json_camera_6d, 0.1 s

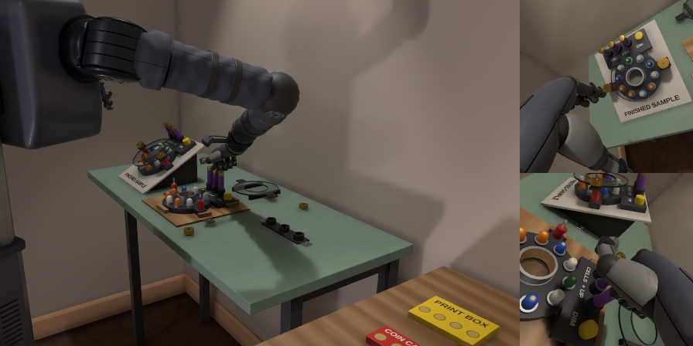R -120 19 1477, -9 90 42, -47 -41 78, 0, tips 55 91 68, 20 42 64, 5 40 64, -10 38 58, -24 37 54. L -521 -203 1533, -1 96 29, -66 22 -72, 96, tips 15 12 123, 21 -106 124, 4 -106 125, -13 -107 122, -28 -104 102. Base. Camera 526, 1 -96 -29
{"right": {"position": [-0.120, 0.019, 1.477], "rotation": [-0.877, 0.130, -0.462, -0.472, -0.411, 0.780], "gripper": 0.000, "thumb": [0.055, 0.091, 0.068], "index": [0.020, 0.042, 0.064], "middle": [0.005, 0.040, 0.064], "ring": [-0.010, 0.038, 0.058], "little": [-0.024, 0.037, 0.054]}, "left": {"position": [-0.521, -0.203, 1.533], "rotation": [0.755, 0.196, -0.626, -0.656, 0.217, -0.723], "gripper": 0.096, "thumb": [0.015, 0.012, 0.123], "index": [0.021, -0.106, 0.124], "middle": [0.004, -0.106, 0.125], "ring": [-0.013, -0.107, 0.122], "little": [-0.028, -0.104, 0.102]}, "base": [0.000, 0.000, 0.000]}

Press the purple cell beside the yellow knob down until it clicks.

{"right": {"position": [-0.120, 0.023, 1.478], "rotation": [-0.877, 0.129, -0.463, -0.472, -0.411, 0.780], "gripper": 0.000, "thumb": [0.055, 0.091, 0.068], "index": [0.020, 0.041, 0.064], "middle": [0.006, 0.040, 0.064], "ring": [-0.010, 0.038, 0.058], "little": [-0.024, 0.038, 0.054]}, "left": {"position": [-0.520, -0.203, 1.533], "rotation": [0.755, 0.197, -0.626, -0.656, 0.217, -0.723], "gripper": 0.096, "thumb": [0.015, 0.012, 0.123], "index": [0.021, -0.106, 0.124], "middle": [0.004, -0.106, 0.125], "ring": [-0.013, -0.107, 0.122], "little": [-0.028, -0.104, 0.102]}, "base": [0.000, 0.000, 0.000]}
